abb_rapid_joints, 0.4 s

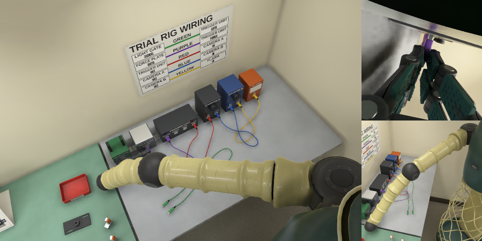R joints 77 -5 -7 41 129 105 -121, 753 -370 41, -55 -83 -7, -5 -5 100, 8. Torso joints 830. Base. Camera 300 115 1264, 25 -49 -83, -93 -35 -7
MoveAbsJ [76.7,-5.3,-7.1,40.8,128.7,105.1,-120.5], vmax, fine, tool0;
g_MoveTo 8.0;
Set_torso [829.5];
Set_base [0.0,0.0,0.0];

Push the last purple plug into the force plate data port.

MoveAbsJ [75.8,-4.8,-7.4,38.6,127.9,105.3,-122.0], vmax, fine, tool0;
g_MoveTo 0.0;
